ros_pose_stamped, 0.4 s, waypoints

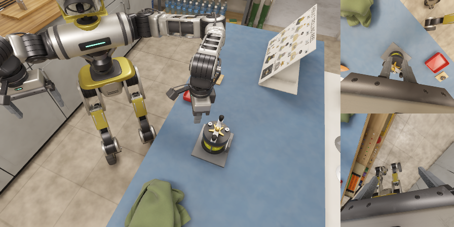R 344 -211 309, 0 0 -100, 0 -100 0, 110. L 506 245 240, -1 0 -100, -95 31 0, 27. Base. Camera 862 25 793, -57 21 -79, 36 93 -2
right_pose: {position: {x: 0.3438, y: -0.2111, z: 0.3088}, orientation: {x: -1.000, y: 0.000, z: 0.000, w: 0.000}}
right_gripper: {position: 0.1100}
left_pose: {position: {x: 0.5062, y: 0.2453, z: 0.2404}, orientation: {x: 0.589, y: -0.808, z: 0.000, w: 0.004}}
left_gripper: {position: 0.0274}
base: {forward: 0.0000, left: 0.0000, turn_left: 0.000}

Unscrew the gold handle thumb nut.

right_pose: {position: {x: 0.3437, y: -0.2111, z: 0.3089}, orientation: {x: -1.000, y: 0.000, z: 0.000, w: 0.000}}
left_pose: {position: {x: 0.5265, y: 0.3012, z: 0.2203}, orientation: {x: 0.317, y: -0.948, z: -0.002, w: 0.001}}
left_gripper: {position: 0.0280}
base: {forward: 0.0001, left: 0.0000, turn_left: 0.000}
